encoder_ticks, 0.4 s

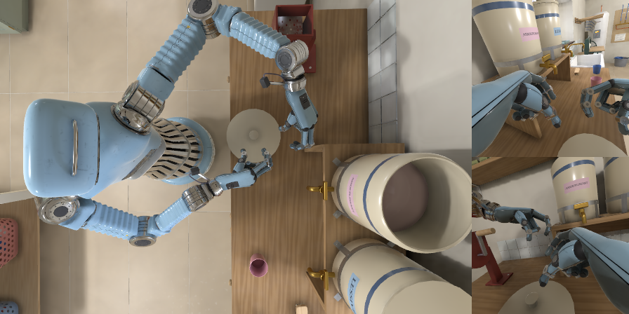R joints 47 8 -51 110 33 -42 64, 363 312 202, -41 70 -58, 73 63 25, 55, tips 16 53 128, 26 125 127, 6 125 127, -10 63 72, -21 61 62. L joints -31 78 49 101 122 -60 -6, 404 429 257, -2 -50 -86, -99 14 -6, 48, tips 16 -57 128, 25 -121 128, 7 -121 127, -9 -63 71, -21 -61 63. Torso joints 407. Camera 347 273 1072, -2 -1 -100, 71 70 -2
2585,2143,1463,3298,2420,1569,2772,55,16,53,128,26,125,127,6,125,127,-10,63,72,-21,61,62,1697,2936,2606,3193,3437,1363,1979,48,16,-57,128,25,-121,128,7,-121,127,-9,-63,71,-21,-61,63,407

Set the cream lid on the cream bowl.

done
